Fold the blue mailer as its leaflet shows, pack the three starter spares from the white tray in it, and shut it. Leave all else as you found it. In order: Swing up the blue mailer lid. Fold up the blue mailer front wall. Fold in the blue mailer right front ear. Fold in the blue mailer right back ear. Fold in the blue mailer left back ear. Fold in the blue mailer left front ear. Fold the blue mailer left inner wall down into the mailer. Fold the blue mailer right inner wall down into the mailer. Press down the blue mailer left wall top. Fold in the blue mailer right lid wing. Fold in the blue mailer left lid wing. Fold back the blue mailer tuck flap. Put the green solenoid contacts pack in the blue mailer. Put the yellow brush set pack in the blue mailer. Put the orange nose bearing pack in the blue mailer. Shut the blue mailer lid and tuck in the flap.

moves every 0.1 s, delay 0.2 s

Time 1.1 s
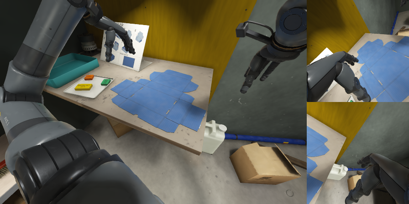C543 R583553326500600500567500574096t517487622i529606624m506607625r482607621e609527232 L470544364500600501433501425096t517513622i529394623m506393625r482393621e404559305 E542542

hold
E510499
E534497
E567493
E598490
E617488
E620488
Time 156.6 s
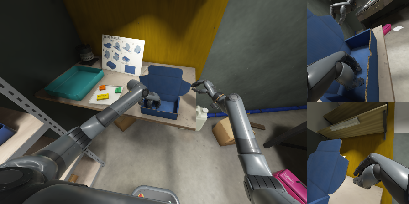C548 R568619381437553556498427568000t517539624i524554625m506552625r487552621e590615251 L504649366500600501407500464021t517472624i525435625m506435625r486434621e429606288 E508548

Rt501510497i500494498m500497499 L499513500
Rt503520492i499489495m500494497 Lt499499500
Rt503525489i499485494m500493496 Li500499500
Rt502516493i499490496m500495497
Rt502507498i500495498m500498499 Lm500499500
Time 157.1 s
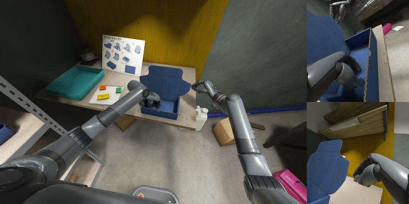C548 R568619381437553556498427568000t516544622i524552624m506550624r487552621e590615252 L504649367500600501407500464021t517473624i525435625m506435625r486434621e430606289 E508548

R501502502t501499500i500499500m500500501 Li500499500
Rm500500501 Lt499498500
Rm500500499
hold
Rt500502499 Li500499501
Rm500499500 L498513500499500499500t499498500
R491503506
R480504509501501501500 Lt499497500
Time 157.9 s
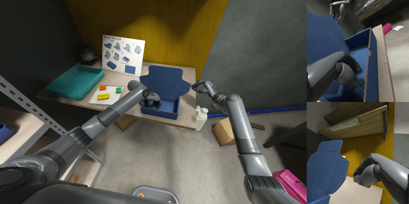C548 R568619381437553556498427568000t516541623i524553625m506551624r487552621e590615252 L504649367500600501407500464022t517473624i525435625m506434625r486434621e430606289 E508548

R477506501 Lt499497499i500498500
R482507489
R487507480 Lt498497499i500498500
R488507477499499500500
R486506479498498497500i500498499 Lt499498500
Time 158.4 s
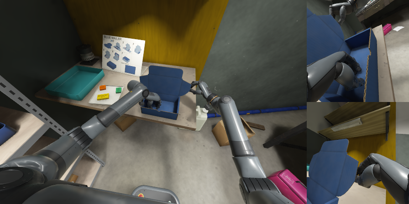C548 R559620378437552558500426567000t516541623i524553625m506551624r487552621e587618247 L504649367500600500407500464022t517473623i525435624m506434625r486434621e430606288 E508548

R482505482498497493500 Lt500496500i500501500m500501500
R479503488498497489500 Lt500492498i500503499m500502499
R476501495498497486500t502511497i499494498m500497499 Lt501491498i500504499
R475499501498497484500t503521492i499488495m500494497 Lm500502499
R476499505499497482500t504527488i499484493m500492496
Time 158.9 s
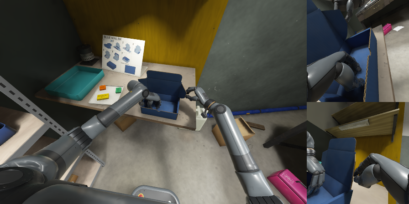C548 R549622368444563553485429569000t516542623i524552625m506551624r487551621e589619240 L503649367499600500407499464020t517473623i525437624m506436624r486434621e429606289 E508548

R483499506500498484500
R491499505499499487500t504523489i499486493m500493496
R503499498498499491500t504520490i499487494 Lt500494499
R515499490496499496500t504519491i499488495m500494497
R520499484493499497500t503514493i499491496m500496497 Lt500495499
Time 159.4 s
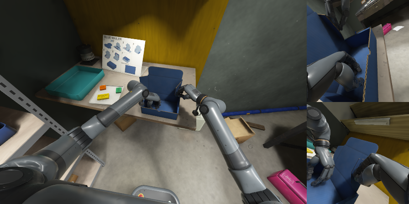C548 R542621368460576551466436569000t515545622i524552624m506551625r487551621e588619243 L504649367499600500407500464017t517471623i525438623m506437623r486434621e430606289 E508548

R518498481491499495500t502506497i500495498m500498499
R507497480489499494500t500498500i500499500m500501500
R496495481488499493500i500499500 L500512500i500499500
R494496488491499495500i500499500 Lt500495500
R498499497t500500499i500499499
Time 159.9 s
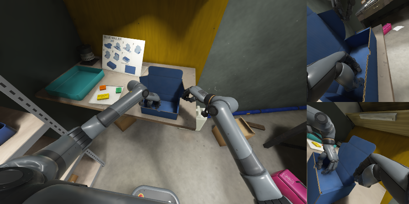C548 R549619357467586538459451577000t516543622i524553625m506551625r487551621e595616239 L504649367499600500407500464017t517471622i525439623m506437623r486434621e429606289 E508548

Lt500494499
Rm500499500 Lt499501501i500497501m500498501
hold
R500502503 Lt499501501i500497501m500498501
Rt500502500i500499500 Li500497501
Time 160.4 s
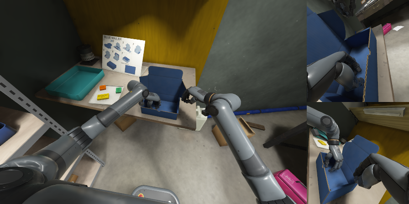C548 R548618354469589533457456579000t516542622i524553624m506551625r487551621e595616239 L504649367499600500407500464018t517471623i525437624m506436624r486434621e430606289 E508548

R500503503
hold
Li500497501
hold
hold
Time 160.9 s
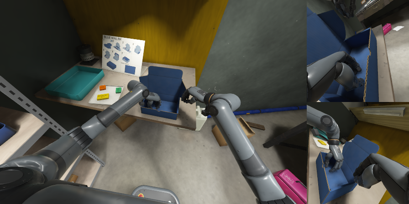C548 R548618354469589533457456579000t516542622i524553625m506551625r487551621e595616239 L504649367500600500407500464021t517473623i525436624m506435624r486434621e430606289 E508548

R491508499501497497500t500501500r500501500 L498500500t500496500i500503500m500504500r500504500
R481514495502495495500t500496500i500504500m500505500r500505501 L498487500t500495500i500504500m500505500r500505500
R478515492503495494500t500489501i501509500m500510500r499511500 L497473501501500498500t500495500m500505500
R478513491502495493500t500486501i501508500m500513500r499508500 L496464499502500497500t500495500i500505500m500505500r500505500
R480511498496494491500i501510500m500510500r499507499 L495462497501500497500t500496500i500504500m500505500r500505500
R481509509490494490500m500506500r499506500 L492464499501500496500t500496500i500505500m500505500r500505500
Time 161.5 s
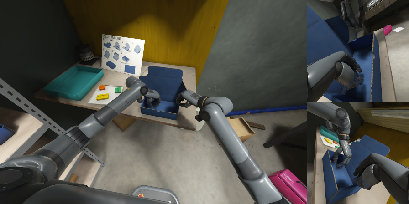C548 R538625350476592532446460574013t516531623i525560625m506562625r486560621e593617237 L503636365502600501407503464009t517466624i525441625m506441625r486440621e427604288 E508548

R481508515487494489500 L483477503503500493500t500496500i500505500m500505500r500505500
R480509516486494489500 L473489506504500489500t500496500i500505500m500505500r500505500
R480510515487494489500t501500500 L469493506504500488500t500495500i500505500m500504500r500504500
R482514514488496490500 L468493505504500488500t500495500
R487528514491500493500 L469494505504500488500t501494498i500504499m500502499
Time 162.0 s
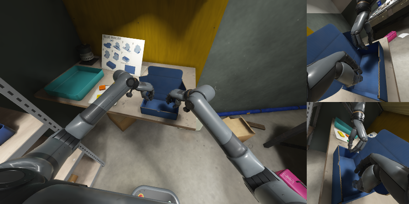C548 R528631357494600507432491573022t516528623i525566625m506566625r486566621e590610259 L491626367519598508409521464000t517461624i524447625m506448625r487448621e418604283 E508548

R492541513495503495500 L470494507504500487500t502483494i499510496m500505498r500501500
R496542508498503498500 L471493511502499485500t502483493i499511495m500505497
R499535502500502500500 L471491515499499483500t501490496i499507497m500503498
R500526499 L472490517498499482500t501498499i500503499m500501500
R500518499 L474490518498498482500t501499499i500502499m500500501
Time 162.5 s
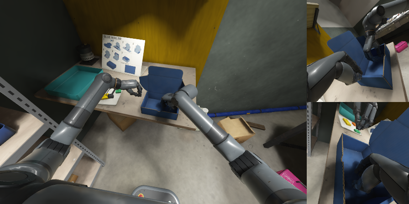C548 R525650361500600499434500575022t516528623i525566625m506566625r486566621e583609266 L475621373546588511419547464000t516457623i524448625m506450624r487449621e413606277 E508548

R501515499 L477493520498497482500m500501500
L481497524497496483500i500502499
Rt502501501 L491500528496493484500t500497499
L501502530495490486500
R502515500t502503500i500499500m500499500 L504502531495488487500
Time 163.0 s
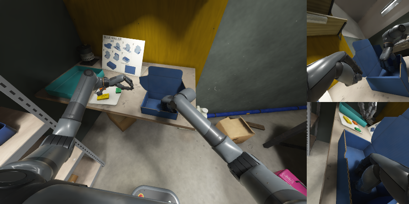C548 R525650362500600500434500575022t516527623i525565624m506566625r486566621e582610267 L467617386571569514442568455000t516459623i524448624m506450624r487449621e419605283 E508548

Rt502507499i500497499m500498499 L506502532495488487500
Ri500496499 L516503533494491488500
L523503532494493490500
Rt501500501i500502501m500502501 L517502521497496494500
Rm500502501 L506502509
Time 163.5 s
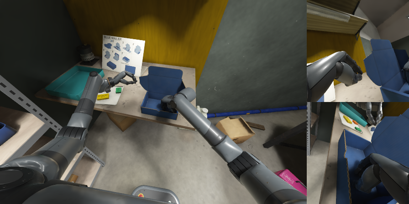C548 R525650362501600500434501575018t516528623i525562624m506564624r486566621e582610267 L474617402582554520467573441000t516459623i524448624m506450624r487449621e429602292 E508548

L500502504
Ri500502500
Ri500502500
hold
L501503503
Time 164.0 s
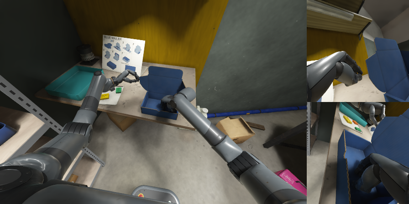C548 R525650362501600500434500575022t516527624i525566624m506566625r486566621e582610267 L475616403582553521468574441000t516459623i524448624m506450624r487449621e431602293 E508548

Rt502502500 L500504505
L500504505t501496500i500503500
hold
Li500503499
Lt501497499m500500499
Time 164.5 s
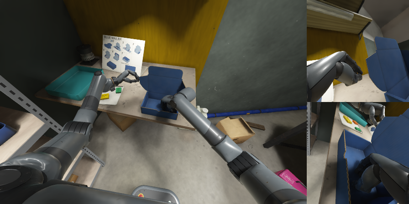C548 R525650362501600500434501575023t516527624i525566624m506566625r486566621e582610267 L475617403582553521467574441000t516459624i524448625m506450624r487449621e431601294 E508548

Rt502503500 Lt501498499i500502499m500500499
Ri500499500 Lt501497499
Lt501496499i500503499m500501500
L504503502
Rt503503500 L515504501500500499500t500497499
L522506497500499499500
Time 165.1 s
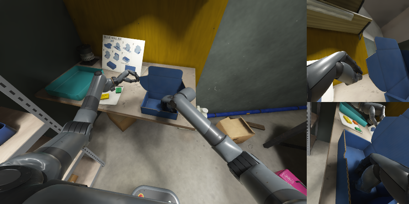C548 R525650362501600500434500575022t516527624i525566625m506566625r486566621e582610267 L476617403582553521468574441000t517458623i524448625m506449624r487449621e432601294 E508548

Rt503504500 L516508488
L505508479
L499508475e488519473
L500508475500501501500
Rt502504500 L504507476500502504500
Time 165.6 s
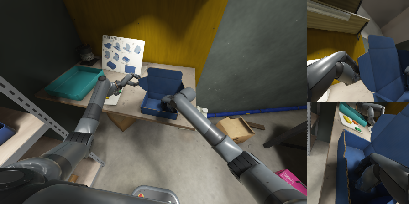C548 R525650362501600500434501575022t517527624i525565625m506566625r486566621e582610267 L481620392582553522468574441000t516458623i524448625m506449625r487449621e431610283 E508548

L508504479501503508500
L513502483504503512500t501496499
Rt502505500 L519500487506504514500t502485495i499510496m500504498
L522499492507504516500t504476489i499515493m500507496
L520499496507503516500t504476489i499515493
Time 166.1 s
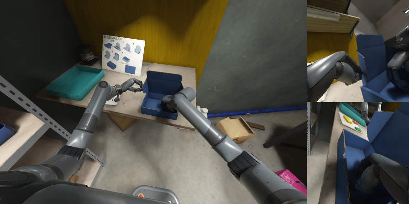C548 R525650362501600500434501575022t517527624i525565624m506566625r486566621e582610267 L487621382573565522454571447000t516458623i524448625m506449624r487449621e425614274 E508548

L515499499506502513500t504479491i499513494m500506497
L505500501504501511500t505477489i499515493m500507496
L489500500501501507500t504479490i499513494m500506497
L477500497497501505500t503486493i499509496m500504498
L473499494495501506500t502493496i500505498m500502499
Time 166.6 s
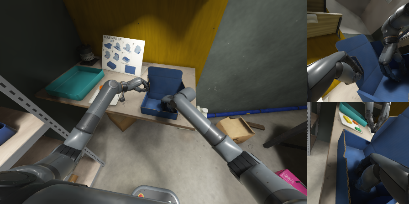C548 R525650362501600500434501575021t517528624i525565624m506566625r486566621e582610267 L490620379557578526436562455000t515456623i524449624m506449624r487449621e421612275 E508548

L477498489494501509500t501501499i500501500m500499500
L487497483493501511500
Rt501504499 L496497483493501511500t500500499i500501500
L500499491
L500501500498500502500
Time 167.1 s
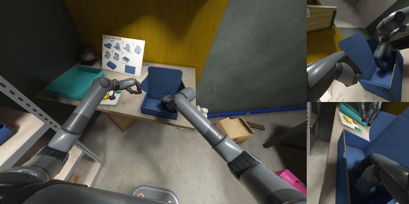C548 R525650362501600500434501575021t517528624i525565624m506566625r486566621e582610267 L480618370543589516426545450000t516459622i524448625m506449624r487449621e411608272 E508548

Ri500501500 Lt500498500m500501500
hold
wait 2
L501501503
Lt501498499
Ri500501501 L500502503
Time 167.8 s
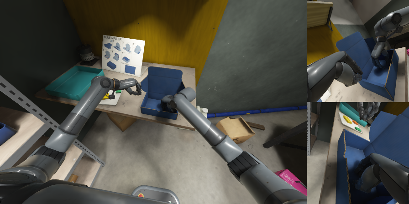C548 R525650362501600500434500575021t517528623i525565624m506566625r486566621e582610267 L480618370542589515426544449000t515459622i524448625m506449624r487449621e411608272 E508548

hold
hold
R501514500 L494493506496495496500t501497500i500502499m500501500
R501513500t502505500 L488484508491489492500t501500500i500499500m500498500r500497500
Ri500502500 L485481509490487490500t500509501i501491501m500489501r499489501
L486480509490487490500t500517501i502482501m500485502r499484501
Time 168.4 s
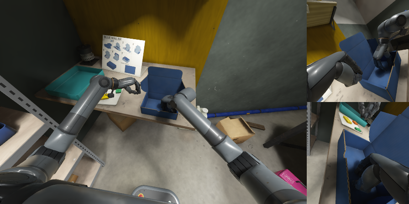C548 R525650362500600500434500575021t517528624i525565625m506566625r486566621e582610267 L478614371546588513433544441000t516459623i524448625m506449625r487448621e410608271 E508548

Ri500502500 L490478511489487492500t500518501m500484501r499488500
L496475514489487494500i501487499m500489499r499492499
L507468520487488496500i501495499r499494499
L516463524485489498500t501501500
L520460526484490500500
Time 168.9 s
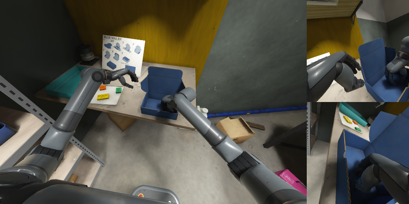C548 R525650362501600500434501575022t517528624i525566625m506566625r486566621e582610267 L476597378556582507458535417032t516478623i526429625m506430625r485431621e411605276 E508548

Ri500499500 L520460526483490500500
L520460526484490500500
L521464524485490500500
Rt501504499 L526485517489493500500
L528507508494496500500
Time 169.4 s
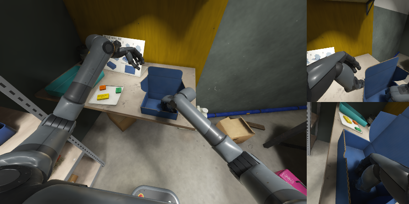C548 R525650362501600500434501575021t517528624i525566625m506566625r486566621e582610267 L486576388556582493473510404032t517477624i526429625m506429624r485429621e420588299 E508548

L518511504
L506505503
hold
hold
hold
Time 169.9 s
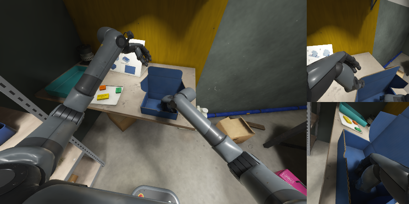C548 R525650362500600500434500575022t517528623i525565625m506566625r486566621e582610267 L494578389557582491477505403032t517477624i526429625m506429624r485429621e425587302 E508548

hold
L510512500t500494500i499506500m500505500r500505500
L519523497500499500500
L524526497m500505500
L523524498t500496500i499506500m500505500r500505500
L513516500t500496500i499506500m500505500r500504500
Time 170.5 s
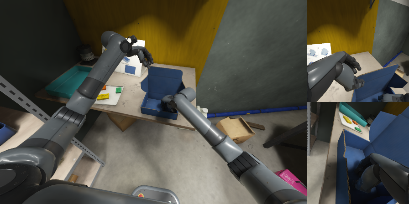C548 R525650362500600500434500575022t517527623i525565625m506566625r486566621e582610267 L501585388557582492478506403021t517472624i525434625m506434624r486434621e427592300 E508548

L504507502t500496500i499506500m500505500r500505500
Rt501505500 Lt500496500i499506500m500505500r500505500
Lt500496500i499506500m500505500r500505500
Ri500501500 Lt500496500i499507499m500505500r500505500
L499502503501500500500t500496500i499506499m500505500r500505500
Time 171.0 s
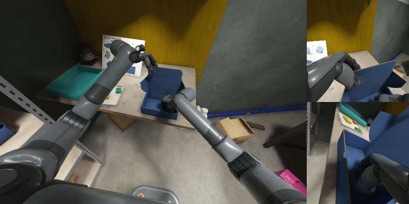C548 R525650362500600500434500575021t517528624i525566625m506566625r486566621e582610267 L504588387557582492478506403008t517467624i524443625m506441625r486441621e429593299 E508548

L499503501507500498500t500496500m500505500r500505500
L498505498514500496500t500495500i500501500m500505500r500505500
Ri500499500 L497505497517500496500t501491497i500506498m500502499r501507500
Rt501504499 L498506497518500496500t502481492i499512495m500504497
L498506498518500496500t503473487i499518491m500506495
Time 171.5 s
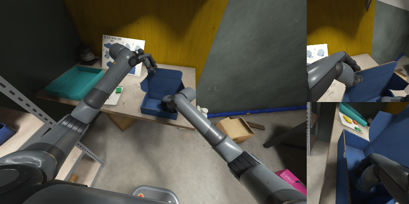C548 R525650362501600500434501575021t517528624i525566625m506566625r486566621e582610267 L504589386560579506478524406000t517463624i524446625m506447625r487448621e425600293 E508548

L498507498517500496500t503475488r500505498
L498508498517500496500t503475489i498520491m500507497r500505497
L498508499518500495500t502476489r500505497
L498511500518500495500r500504498
L498513500517499496500
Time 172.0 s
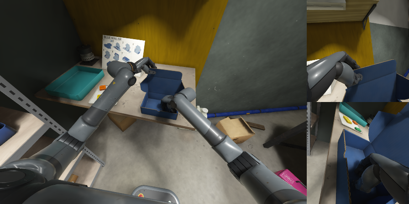C548 R525650362500600500434500575021t517528623i525566625m506566625r486566621e582610267 L504590383567567532481557420000t518460623i524445625m506448624r487451621e423610281 E508548

L498515501517499496500
L499517503517500496500i498522490
Rt501503500 L499519504517500497500
R500512501 L499520504517499497500
L500522505517499496500
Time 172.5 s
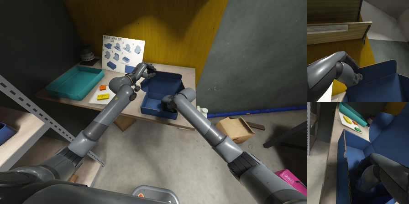C548 R525650362500600500434500575021t517529623i525566625m506566625r486566621e582610267 L503591382571549550486580441000t518459622i524445626m506448624r487451621e423615272 E508548

Rt502503500 L500523507516500496500
Rt502502500 L500523507516500497500t501478490i498523489m500508496
L501523508516499497500
L501522509516499496500i498522490r501508496
Rt503502500 L501522510516500496500
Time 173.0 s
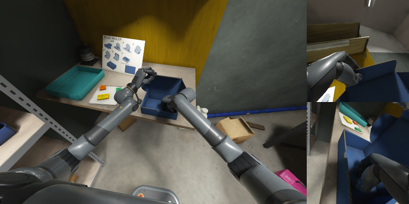C548 R525650362500600500434500575021t516529623i525565625m506566625r486566621e582610267 L503596383574520564494597476000t518459622i524446625m506446625r487448622e422614272 E508548

L502521511516500497500
L502520511514500497500
Rt503502500 L501516508508500498500i498519491m500508496
hold
hold
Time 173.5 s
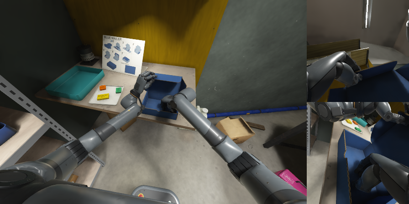C548 R525650362500600500434500575021t517528623i525565625m506566625r486566621e582610267 L504601385574497567501600504000t517461623i524448625m506446625r487446622e429612281 E508548

Ri500501500
R500502503500500500500 L500503504500500500500
Rt503501500
hold
Rt500500501 L499504501498500500500
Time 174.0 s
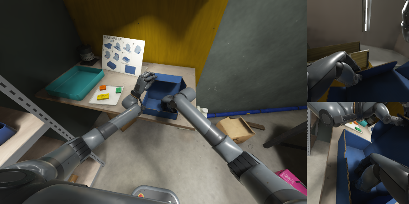C548 R525650362501600500434501575020t518529623i525566625m506566625r486566621e582609267 L504601385574495567501600507000t517461623i524448625m506447624r487447622e429612281 E508548

Rt499500500 L499504501
hold
Rt499499500
R500501501t499499500 L500501502500500500500
Rt498499500
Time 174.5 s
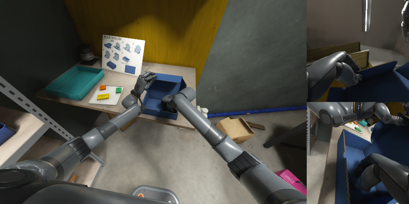C548 R525650362501600500434500575020t518529624i525566625m506566625r486566621e582610266 L504600385574495567501600506000t517461623i524448625m506447624r487447622e429612280 E508548

hold
Rt498499500
R500500501 L500500501500500500500
Rt499498500
L500502501
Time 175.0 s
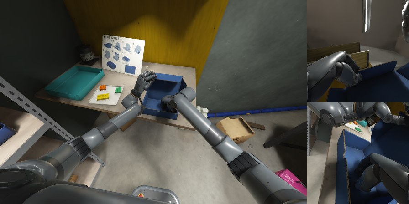C548 R525650362500600500434500575021t517529623i525566625m506566625r486566621e582610266 L504600385574494566501600507000t517461623i524447625m506447624r487448622e428611280 E508548

R500501500
Lm500506497
Rt500493501i500505500m500505500r499506500 Lt501486495i499511495m500503498r500504498
Rt500488500i501508500m500508500r499509500 Lt500499500i500501500m500501500r500501500
Rt500487500 Lt500501500i500499500m500499500r500499500
Rt500489500r500504500 Lt500502500i500499500m500499500r500499500
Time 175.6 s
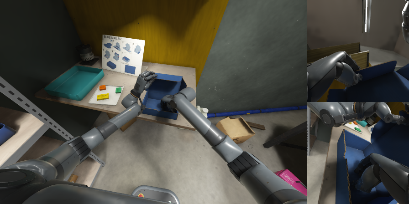C548 R525650362500600500434500575029t516524624i526570625m506570625r485570621e582610266 L504599384575494566501600508000t517461623i524446625m506447624r487448622e428611280 E508548

Rm500502500 Lt500502499i500499499m500498499r500498500
Lt500503499i500499499m500498499r500497500
Rt500499500 Lt500508500i501489500m500492500r499491499
Rt500501500 Lt500513501i502484499m500484500r499486499
Rt500502500 Lt500517501i502478498m500478500r499485499
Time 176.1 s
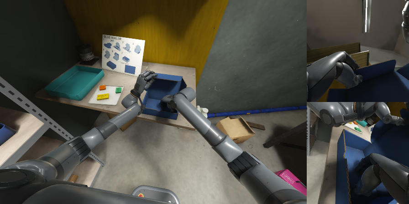C548 R525650361500600500434500575044t516514624i526574625m506574625r485574621e582610266 L504600384574494566501600508012t517467623i525437626m506440624r486442621e428611280 E508548

Lt500519501i502480497m500480500r499485500
Rt501509499i500496499m500498499 Lt500519500i502477496m500484500r499484500
Rt501515498i499493499m500496499 Lt500515500i501485499m500489500r499487501
Rt501516498i499492499m500496499 Li500496501r499487500
Rt500498501i500503501m500502501 Li500504503m500497500
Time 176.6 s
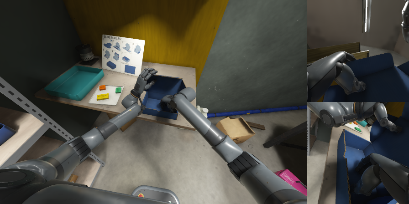C548 R525650361500600500434500575030t517524623i526569624m506572624r485574621e582610266 L504600384574494567501600507065t517492624i528407622m506414625r484418622e429611280 E508548

Rm500503501
Li499505501
Rt500494500
Lt500499500i500504500
L498501499495500501500i500503501
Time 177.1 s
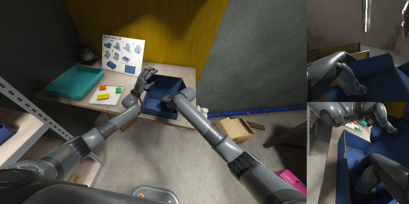C548 R525650361500600500434500575038t517520624i526573625m506574625r485574621e582610266 L504600384574494567501600507066t517495624i527412624m506412625r484412621e429611280 E508548

Rt499500500 L494502496486500503500
Rt500501500 L490500491481500504500
L487493488482500504500
Rt500501500 L484488487483500504500i500499500
L480487485484500504500i500498499
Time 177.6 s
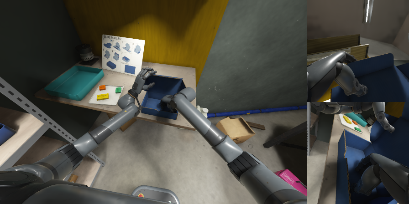C548 R525650361500600500434500575038t517519623i526574625m506574625r485574621e582610266 L500599380574517565495598479064t517494624i527414625m506412625r484412621e420613271 E508548

L477487483485500503500
L476486483485500503500
Ri500501500 L477489486484499504500
L479494492484498505500
R501498499 L481500498484498505500
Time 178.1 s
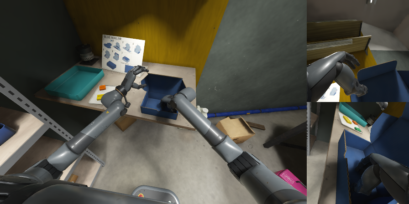C548 R525650361500600500434500575038t517519623i526574625m506574625r485574621e582610266 L487594372571542556489586451065t517494624i527413624m506412625r484412621e409612258 E508548

R502492497500499500500 L482503503484497505500
R503483496500499501500 L482505504484497506500
R504474496501500501500i500499500 L483505504484497506500
R504467496502500502500 L483505505484497506500
R504464496502500502500 L483505505483497506500
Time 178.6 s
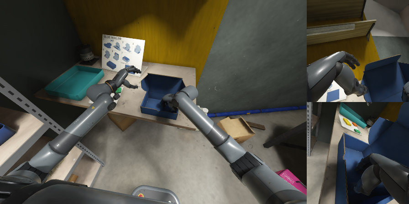C548 R526643360499600501434499575038t517519623i526574625m506574625r485574621e584609265 L478596372564562545484568428065t517494624i527412624m506412625r484412621e402606258 E508548

R510468490504498504500 L483505505483497506500
R521477478506496506500 L483505505484497506500
R531486469507494508500 L483506504484497507500
R537488470508493509500 L484505504484497507500
R540489478508493509500 L487504503487498505500
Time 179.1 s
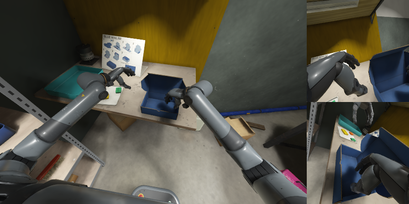C548 R535628351490599510430485570038t517519623i526574625m506574625r485574621e595610255 L468600375553581525483540410065t517494624i527412624m506412625r484412621e395595265 E508548

R544490490508492510500 L493502502493499502500
R547491498508492510500e516494479
R548490500507492510500e511495486 L500500501
R540492499506493508500
R520496500
